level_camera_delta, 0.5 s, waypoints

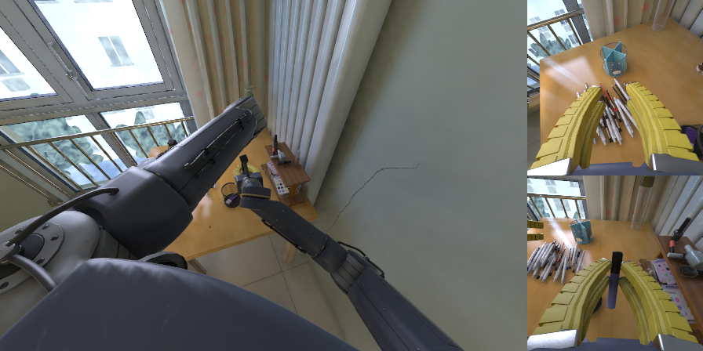R -82 529 513, -25 40 88, 97 3 25, 14. L -349 553 588, 2 58 82, 100 0 -2, 37. Camera 734, 0 74 67, 100 0 0

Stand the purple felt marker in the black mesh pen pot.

R431517500535485508498 L500500500500500500499
